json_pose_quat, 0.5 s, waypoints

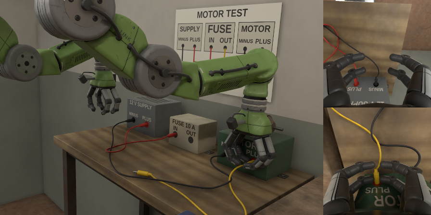R 522 -261 32, -5 0 -100, 2 100 -1, 9, tips 18 -11 129, 18 14 131, -18 12 130, -18 -14 131. L 421 263 85, 0 0 -100, 0 100 0, 50, tips 18 33 132, 18 -33 132, -18 -33 132, -18 33 132. Base. Camera -144 -673 336, 65 73 -21, 75 -66 4
{"right": {"position": [0.522, -0.261, 0.032], "rotation": [0.023, -0.010, -1.000, 0.003], "gripper": 0.009, "thumb": [0.018, -0.011, 0.129], "index": [0.018, 0.014, 0.131], "middle": [-0.018, 0.012, 0.130], "ring": [-0.018, -0.014, 0.131]}, "left": {"position": [0.421, 0.263, 0.085], "rotation": [0.001, 0.001, -1.000, -0.001], "gripper": 0.050, "thumb": [0.018, 0.033, 0.132], "index": [0.018, -0.033, 0.132], "middle": [-0.018, -0.033, 0.132], "ring": [-0.018, 0.033, 0.132]}, "base": [0.000, 0.000, 0.000]}

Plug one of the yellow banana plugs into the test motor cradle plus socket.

{"right": {"position": [0.517, -0.261, 0.036], "rotation": [0.024, -0.009, -1.000, 0.003], "gripper": 0.023, "thumb": [0.018, -0.019, 0.130], "index": [0.018, 0.019, 0.131], "middle": [-0.018, 0.025, 0.132], "ring": [-0.018, -0.019, 0.130]}, "left": {"position": [0.421, 0.263, 0.084], "thumb": [0.019, 0.033, 0.133], "index": [0.018, -0.034, 0.131], "middle": [-0.018, -0.033, 0.133]}}
